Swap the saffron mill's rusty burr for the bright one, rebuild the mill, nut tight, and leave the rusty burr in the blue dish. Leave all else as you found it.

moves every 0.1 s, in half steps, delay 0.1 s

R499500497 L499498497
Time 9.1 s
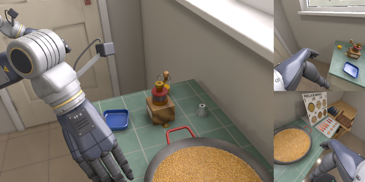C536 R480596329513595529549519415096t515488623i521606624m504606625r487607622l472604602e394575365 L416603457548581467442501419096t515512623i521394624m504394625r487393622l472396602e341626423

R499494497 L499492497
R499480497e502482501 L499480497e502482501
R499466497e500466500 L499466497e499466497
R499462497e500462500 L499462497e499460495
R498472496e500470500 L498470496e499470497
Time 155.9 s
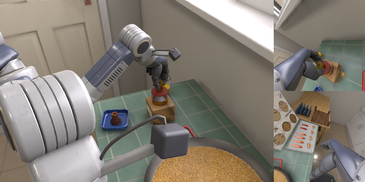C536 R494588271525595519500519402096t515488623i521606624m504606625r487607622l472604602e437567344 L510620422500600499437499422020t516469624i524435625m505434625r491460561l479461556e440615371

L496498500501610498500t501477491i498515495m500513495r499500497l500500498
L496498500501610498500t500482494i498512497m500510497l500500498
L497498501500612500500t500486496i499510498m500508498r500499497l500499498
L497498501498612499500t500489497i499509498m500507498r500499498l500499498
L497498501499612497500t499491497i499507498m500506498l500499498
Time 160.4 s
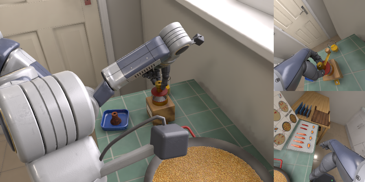C536 R494588271525595519500519402096t515488623i521606624m504606625r487607622l472604602e437567344 L510620422500600500552500414025t515473625i524433626m507432626r490460566l479461560e456600374

L499498495500508500500t502478492i498514495m499511495r500500497l501500497e500494477
L498498496500540500500t503471488i498518493m499514493e483512462
L496498495500572500500t503474490i498517495m500513495r500500497l501499497e460534461
L496498495500596500500t503472488i497518494m500514494r500500497l501500497
L497496498500608500500t502473489m500514495l500500498
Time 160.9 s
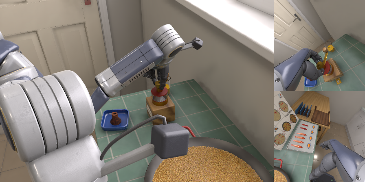C536 R494588270525595519500519402096t515488623i521606624m504606625r487607622l472604602e437567344 L510620422500600500510500400020t516469623i525435625m506434624r491460562l479461556e449606367

L497498498500612500500t501477491i496516495m500513495r500500497l500500498
L497498498500612500500t500481493i497514496m500510497r499500497l500500498
L497498498500612500500t500484495i497512497m501508498l500499498
L497498498501612498500t500486496i498511497m501507498r500499498l500499498
L497498498501612498500t499489497i498510497m501506498
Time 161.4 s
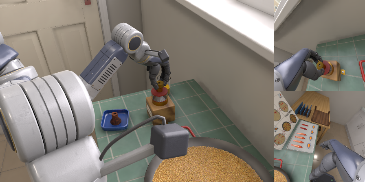C536 R494588271525595519500519402096t515488623i521606624m504606625r487607622l472604602e437567344 L510620422500600500420500440021t516470624i524435626m506434625r490460558l479460553e438616373

L497498498500612500500t499491498i498508498m500505499r500499499l500499499
L496498500500612500500t499492498m500504499r499499499l500499499
L496498500498612499500
L497498501498610499500r500499499l500499499
L497498501499594497500t500491497m501505498r500498499
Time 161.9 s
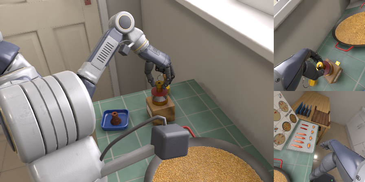C536 R494588271525595519500519402096t515488623i521606624m504606625r487607622l472604602e437567344 L510620422499600500407499537022t515471624i524435626m506434625r490459556l478459551e446612388

L497498501499574497500
L497496501501564498500t500489497
L500496500501562498500t501484496i498511497m500507498e507480564
L500496500501560498500t501479494i498513496m500509497e486488591
L497496501498556499500t500478493e478484598
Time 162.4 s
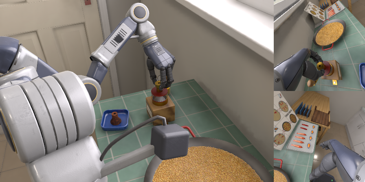C536 R494588271525595519500519402096t515488623i521606624m504606625r487607622l472604602e437567344 L510620423500600500445499584021t516471624i524436626m506435625r490457556l478458551e449606405

L497498501498554499500t499482494i498511496m500507497e483472589
L498498499498554499500t499488496i498508497m500505498e490460577
L498498499498554499500t500496499i499503499m500502499e497450570
L497498501498548499500t500501500i500499500m500499500e500448560
L497498501500510500500t500502500i500498500m500498500e485478542
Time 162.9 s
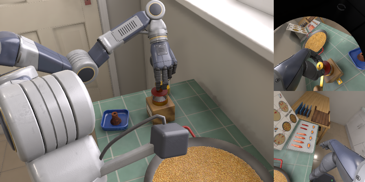C536 R494588271525595519500519402096t515488623i521606624m504606625r487607622l472604602e437567344 L510620423499600500491500600023t516472624i525434626m506434625r490457556l478458551e446596425

L496498500501464498500t500503500i500497500m500497500e466522519
L494498499501428498500t500504500i500497500m500496500
L495498497498404499500t499504500i499494500m500495500r500502504l500502504
L496498495498396499500t499503500i499496500m500497500r500501504l500501503
L496498495500394500500i499499500r500502507l501502506
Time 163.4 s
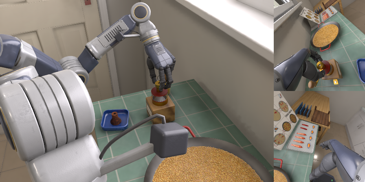C536 R494588271525595519500519402096t515488623i521606624m504606625r487607622l472604602e437567344 L510620423500600500431500572034t516477624i524427626m506428625r490459559l478460553e433609423

L498498496500394500500l501500503
L499498495500396500500r500500503l500500503
L499498495500396500500r500500502l500500502
L499498495502394501500r500500502
L499498495502394501500
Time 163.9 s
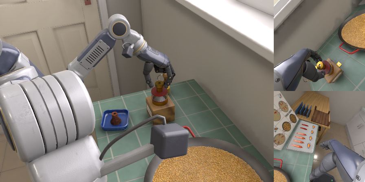C536 R494588271525595519500519402096t515488623i521606624m504606625r487607622l472604602e437567344 L509620422500600499402500481035t515478624i524428626m506428625r490459565l478460558e426620410

L500500496502396501500r500500501l501500501
L501500494502396501500
L500500496502394501500l500501501
L500498496502394501500
L502498497501398503500
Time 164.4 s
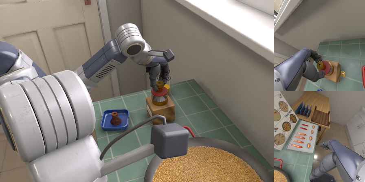C536 R494588271525595518500519402096t515488623i521606624m504606625r487607622l472604602e437567344 L510620422501600500462500407035t515478624i524428626m506428625r490459566l478461560e437617402

L502496497499414502500e563466439
L501496498500432500500e553472408
L499500495501442503500e546468402
L498500496501442503500t500496500i500506499m500505500e546456413
L498500496501440503500e547444423
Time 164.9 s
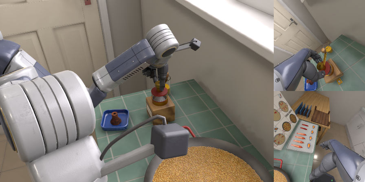C536 R494588271525595519500519402096t515488623i521606624m504606625r487607622l472604602e437567344 L510620422501600500529500404033t515477624i524430626m506429625r490459566l478461560e451607382

L499500495499446502500i500505500m500505500e543440442
L499498495500464500500t500497500i500503500m500504500e529456466
L499498497502482501500t499497500i500499500m501500500
Lt500492498i499504499m500505498l501500499
Lt502476492i498513496m499513495r500500498l501499498
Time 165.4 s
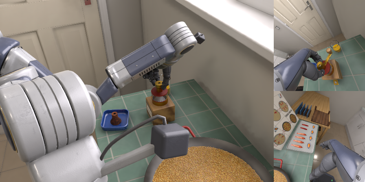C536 R494588271525595519500519402096t515488623i521606624m504606625r487607622l472604602e437567344 L510620422500600501556501417024t515472624i524433625m507433625r490459566l478461559e457598373

Lt505463483i497521493m499520491r500500497l501500497
Lt505462481i497521492m499521490r500500497l501500497
L498498496500510500500t504464484m499521491r500500497e497502489
L498498496498530499500t503468486i497519494m499519492r500500497l501500498e486512473
L496498495498556499500t502472489i498516495m500516494r500500497l500500498e470526460
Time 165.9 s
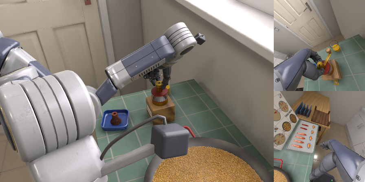C536 R494588271525595519500519402096t515488623i521606624m504606625r487607622l472604602e437567344 L511620422500600500547500412020t516469624i523435625m505435625r490460561l479461555e456600371

L496498495500584500500t500478492i499513496m501513495r500500497l500500498
L495500497500602500500t499485495i499510497m501510496l500500498
L495500497500610500500t498490497i499507498m501507497r500499497l500499498
L495500497501610498500t498493498i499505499m500505498e447548511
L497500498501610498500t498494499l500499499
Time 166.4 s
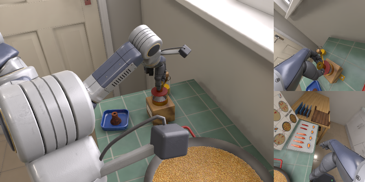C536 R494588271525595519500519402096t515488623i521606624m504606625r487607622l472604602e437567344 L510620422500600499459500409022t516471624i524435625m506434625r490459557l479460552e442613369

L497500498500610500500t499491498i499506499m500507498r499499499l500499499e472528539
L494500499500610500500t500485495i499509497m500510497
L496500500501612498500r500498499l500499499
L496500500499612497500t500486496
L496498500498610499500t500484495
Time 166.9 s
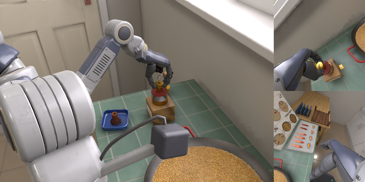C536 R494588271525595519500519402096t515488623i521606624m504606625r487607622l472604602e437567344 L510620422500600500401500488021t515471624i524436625m506434625r490457556l478459551e440616381

L497498501500610500500t501480493i498510497m499511495
L497498501498604499500
L497498501498588499500t501479493
L497498501499574497500t501477492i498511497m500512496
L500496500499566497500e513474561
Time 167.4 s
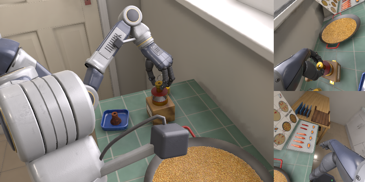C536 R494588271525595519500519402096t515488623i521606624m504606625r487607622l472604602e437567344 L510620422500600500428500569021t515471624i524436625m506435625r490457556l478458551e449608396

L500496500500560500500e490482585
L500498500500552500500t500480493i499510497m500510496e481484593
L500498500500548500500t499483495i499508498m500508497e484476583
L500498500500548500500t499488497i499506499m500506498e490466573
L500498500498550499500t500495499i499503499m500503499e497456565
